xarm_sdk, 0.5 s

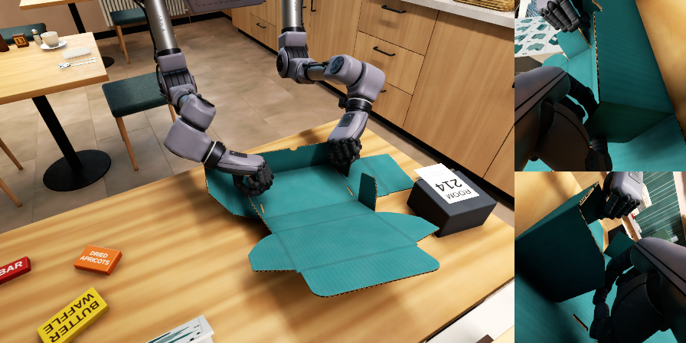R 607 -118 34, 44 19 -88, 14 95 28, 0, tips 15 40 108, 21 50 109, 5 43 69, -11 41 61, -27 38 55. L 606 120 40, 47 7 -88, -23 97 -5, 0, tips 15 -36 108, 21 -49 107, 5 -45 62, -12 -43 56, -28 -40 51. Base. Camera 1101 -300 567, -71 25 -66, 36 93 -4
right.set_servo_cartesian([606.8, -118.0, 34.5, 162.3, 22.8, 164.4])
right.set_gripper_position(0)
right.move_thumb(15.0, 40.0, 108.0)
right.move_index(21.1, 50.0, 109.4)
right.move_middle(5.0, 43.3, 68.6)
right.move_ring(-11.5, 41.0, 60.9)
right.move_little(-27.3, 38.5, 55.2)
left.set_servo_cartesian([605.6, 120.1, 39.7, -176.8, 27.9, -165.0])
left.set_gripper_position(0)
left.move_thumb(14.8, -35.9, 107.7)
left.move_index(21.0, -48.7, 107.2)
left.move_middle(5.0, -45.3, 62.3)
left.move_ring(-11.8, -42.8, 55.7)
left.move_little(-27.7, -40.0, 51.0)
base.move(0.0, 0.0, 0.0)

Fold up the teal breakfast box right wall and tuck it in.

right.set_servo_cartesian([619.0, -127.9, 80.7, 164.8, 19.7, 166.3])
right.set_gripper_position(111)
right.move_thumb(15.1, 24.9, 108.9)
right.move_index(22.7, 67.7, 110.4)
right.move_middle(5.0, 43.2, 73.2)
right.move_ring(-11.5, 40.0, 65.5)
right.move_little(-27.3, 37.5, 58.8)
left.set_servo_cartesian([604.3, 120.4, 34.7, -177.0, 27.7, -165.1])
left.move_thumb(19.6, -51.9, 99.7)
left.move_index(20.0, -37.4, 99.8)
left.move_middle(5.0, -45.5, 63.0)
left.move_ring(-11.6, -42.6, 55.7)
left.move_little(-27.5, -40.0, 50.9)
base.move(0.0, 0.1, 0.0)
